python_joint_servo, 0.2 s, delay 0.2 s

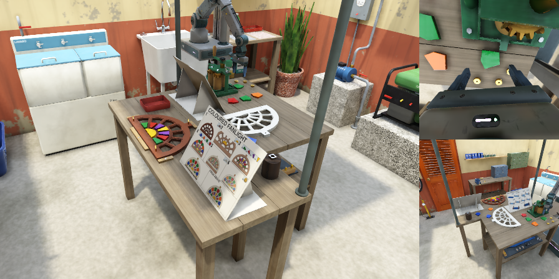R joints -82 49 16 95 -20 39 96, 26 549 111, 1 0 -100, 21 -98 0, 89. Torso joints 615. Base. Camera 1243 2292 870, -42 -74 -53, -88 48 3
arm.servo_j([-1.439, 0.860, 0.279, 1.652, -0.348, 0.681, 1.683])
arm.gripper.move(0.089)
torso.move(0.615)
base.move(0.000, 0.000, 0.000)

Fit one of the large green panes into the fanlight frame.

arm.servo_j([-1.469, 0.973, 0.235, 1.629, -0.370, 0.581, 1.701])
